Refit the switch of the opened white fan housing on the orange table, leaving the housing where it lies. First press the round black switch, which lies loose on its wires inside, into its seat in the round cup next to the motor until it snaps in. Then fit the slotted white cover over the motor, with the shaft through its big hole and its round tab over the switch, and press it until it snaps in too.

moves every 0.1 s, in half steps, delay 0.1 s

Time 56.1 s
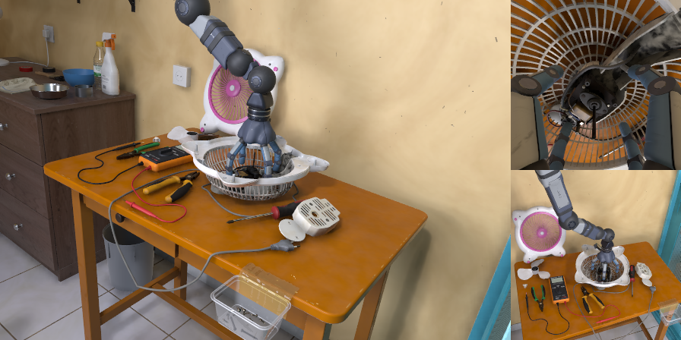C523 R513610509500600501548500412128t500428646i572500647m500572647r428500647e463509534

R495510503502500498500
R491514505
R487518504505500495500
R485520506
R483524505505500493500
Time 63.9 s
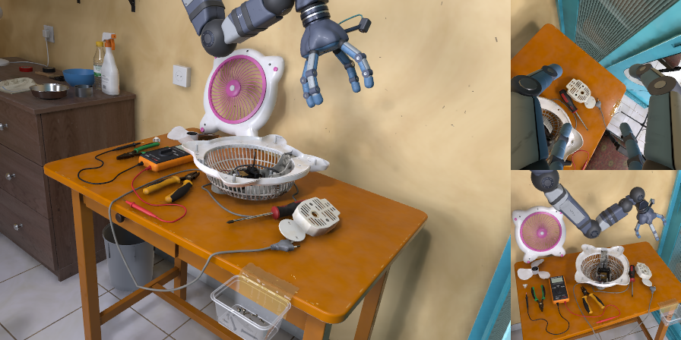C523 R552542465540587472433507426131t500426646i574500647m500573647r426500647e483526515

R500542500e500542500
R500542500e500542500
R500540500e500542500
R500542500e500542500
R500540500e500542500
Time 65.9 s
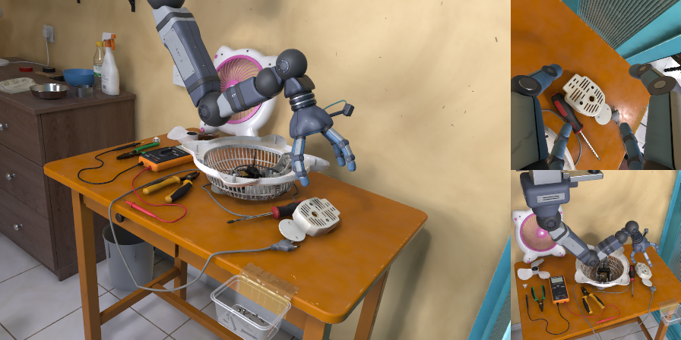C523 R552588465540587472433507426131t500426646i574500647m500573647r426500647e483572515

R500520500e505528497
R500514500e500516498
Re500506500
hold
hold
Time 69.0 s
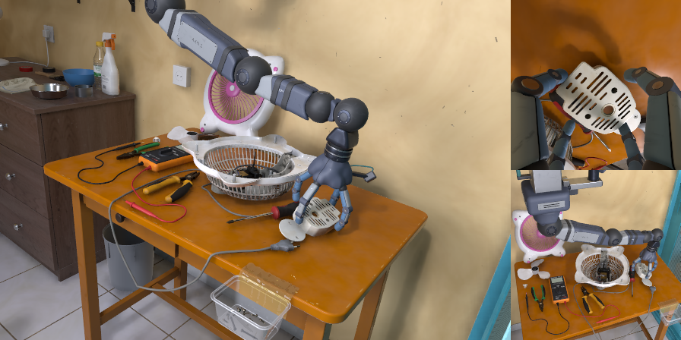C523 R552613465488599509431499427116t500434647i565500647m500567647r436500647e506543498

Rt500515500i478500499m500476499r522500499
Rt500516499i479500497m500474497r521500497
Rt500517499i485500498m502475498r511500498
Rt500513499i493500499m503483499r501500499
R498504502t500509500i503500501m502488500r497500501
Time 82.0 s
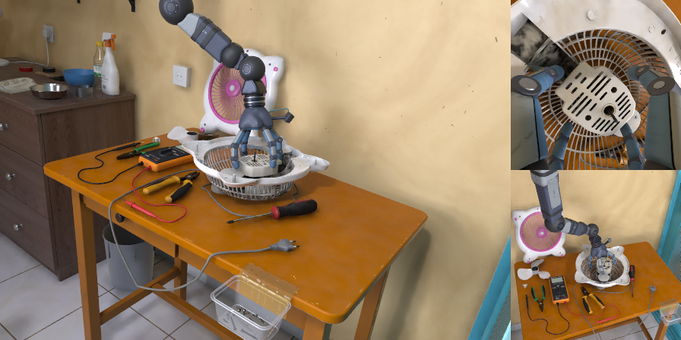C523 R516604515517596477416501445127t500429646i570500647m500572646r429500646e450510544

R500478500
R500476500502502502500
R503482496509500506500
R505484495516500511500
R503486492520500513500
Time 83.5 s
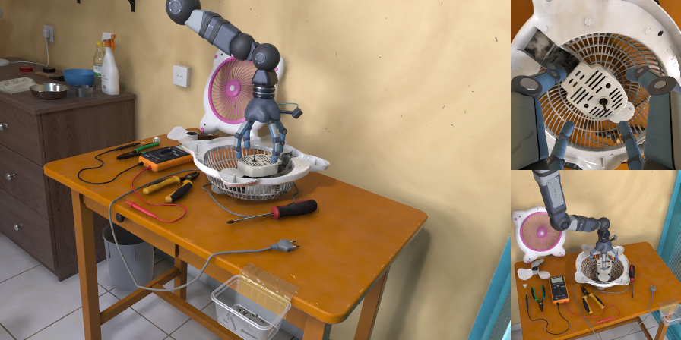C523 R516597514504600494416500446116t500434646i566500646m500566646r435500646e456510540

R503502496507500505500t500505500i489500500m500489500r506500500
R500502498506500503500t500504500i495500500m500495500r505500500
Rt500505500i495500500m500496500r504500500
R500502500t500497500i496500500m500496500r505500500
Rt500504500i487500499m500487499r513500499
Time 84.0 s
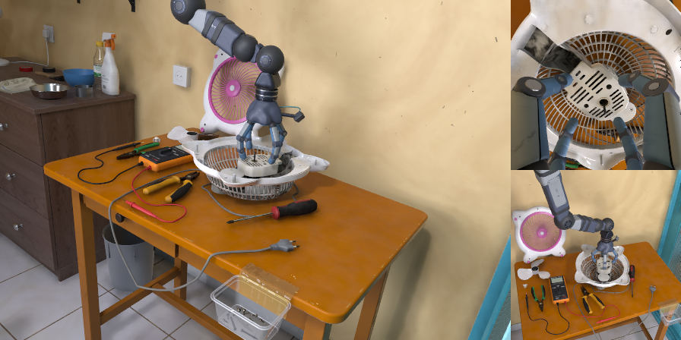C523 R516597513500600500417500445094t500444646i554500646m500554646r446500646e459509537

R500504500t500502500i499500500m500499500r501500500
R500506500t500505500i496500500m500496500r504500500
R500506500i505500501m500505501r495500501
R500504500
R500506500
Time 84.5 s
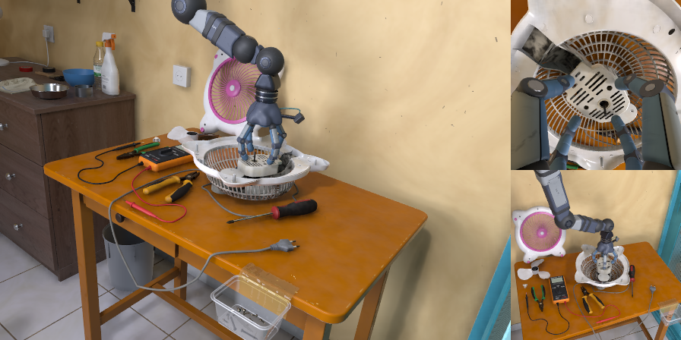C523 R517598513500600500417500445085t500448646i548500646m500548646r452500646e460509537

R500508500r498500500
R498508502
R495510503500500502500
R493512503
R491514505m499502500
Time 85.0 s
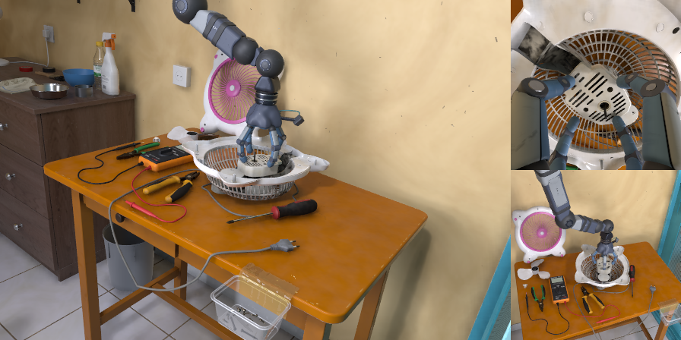C523 R516600513500600500417500445087t500448646i551500647m501551646r448500647e461508537

R487520506502500500500
R485524506
R483526507502500502500
R480528509501502504500t500500501m499501502
hold
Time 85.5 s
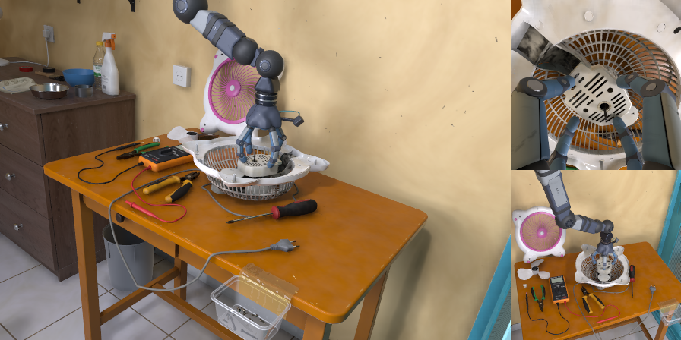C523 R516600513500600500417500445087t500448646i551500647m501552645r448500647e460508537

Rt500500502m498502503
R485524508
R487520506m497502504
R489516504502500502500
R491510503
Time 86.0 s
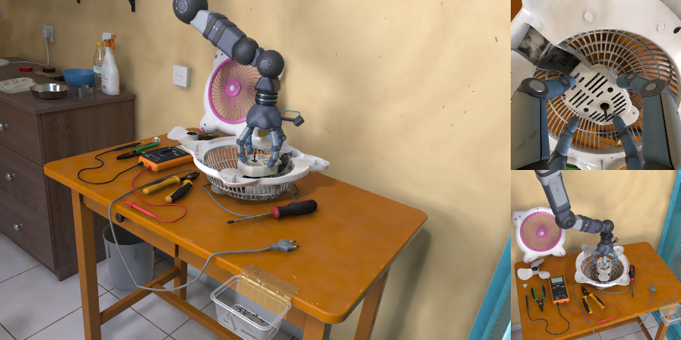C523 R516600513500600500416500445087t500448647i551500647m501551646r448500647e461508537

R495508503500500500500
R498504502m497504502
R498502500
R500500500
R498496502t500500499m498503500
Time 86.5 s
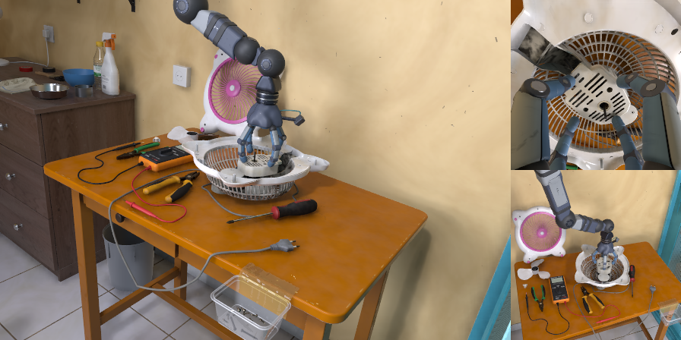C523 R517599513499600500417499445088t500448648i551500647m499552648r448500647e461508537

R498494502
R500496500m501499499
Rm502498499
Rm502498499
Rm501499499
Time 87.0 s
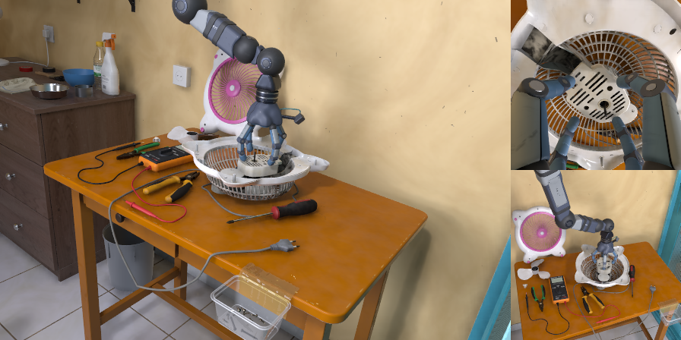C523 R517598513500600500417500445088t500448647i551500647m499552648r448500647e460508537

R500496500
R500482500
R500462500
R498442500498500498500
R498428500497500493500
R493430503494500485500
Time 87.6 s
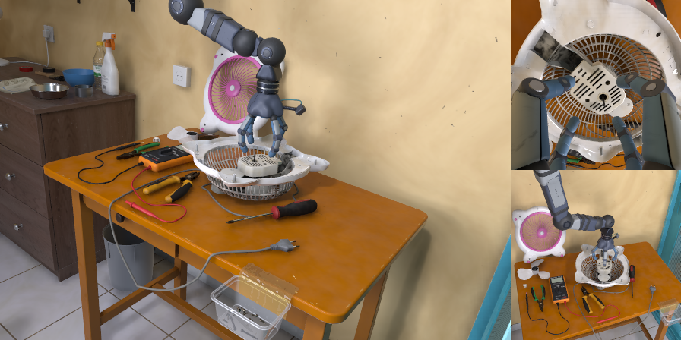C523 R517590513501600500417500445087t500448647i551500647m500552647r448500647e457509539

R491440505490500474500
R487450506487500469500
R489456504487500469500
R491460505487500469500
R489460504487500467500
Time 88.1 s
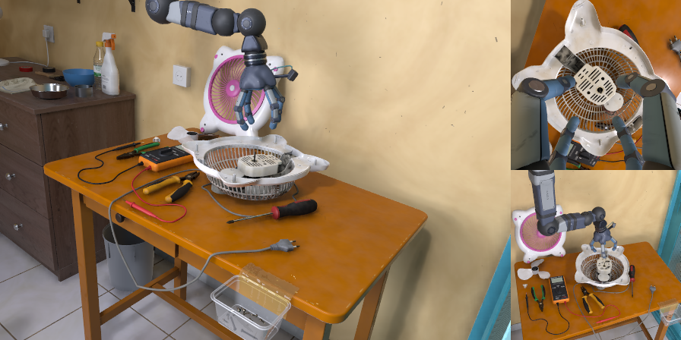C523 R515574514523597491418514444087t500448647i551500647m500552647r448500647e439511546

R489460504485500467500
R489460504487500469500
R491464505487500471500
R491468503488500472500
R493474503491500478500
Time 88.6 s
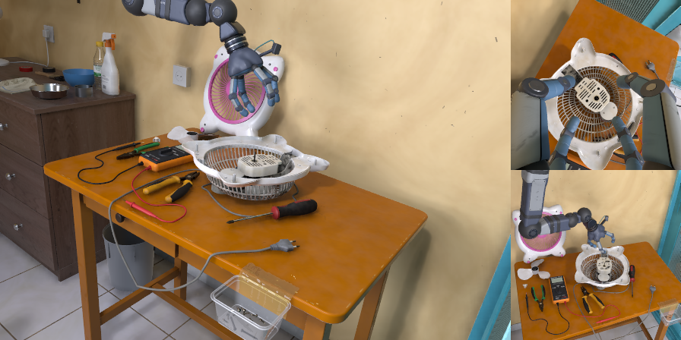C523 R513563515549585479424530442087t500448647i551500647m500552647r448500647e420507554

R495480503494500485500
R498488500495500491500
R498498500
hold
hold
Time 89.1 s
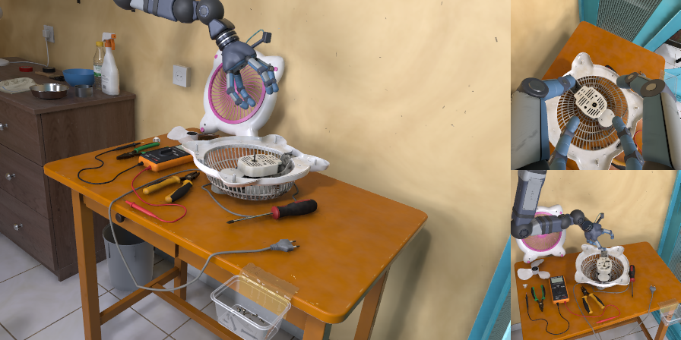C523 R512558515559577475428536440087t500448647i551500647m500552647r448500647e414505557

hold
hold
hold
hold
hold
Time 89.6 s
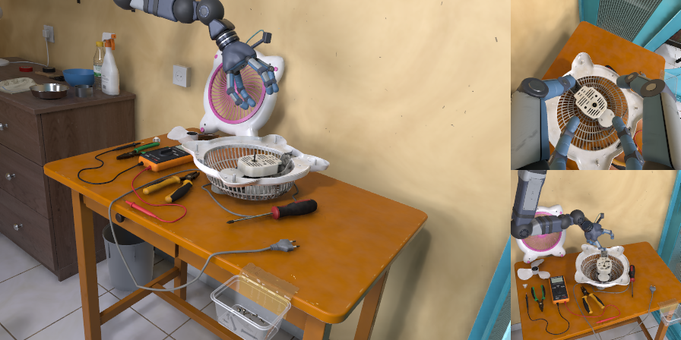C523 R512558515559577475428536440087t500448647i551500647m500552647r448500647e414505557

hold
hold
hold
hold
hold
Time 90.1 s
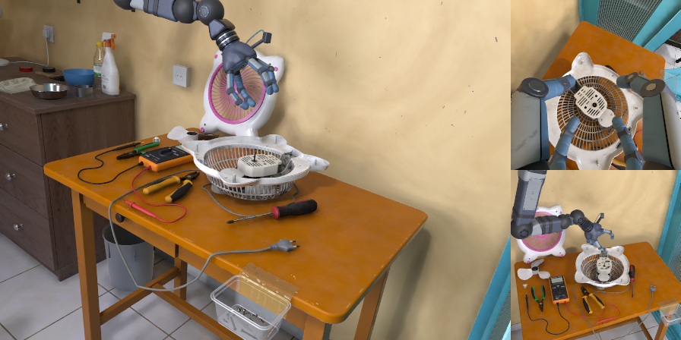C523 R512558515559577475428536440087t500448647i551500647m500552647r448500647e414505557

done
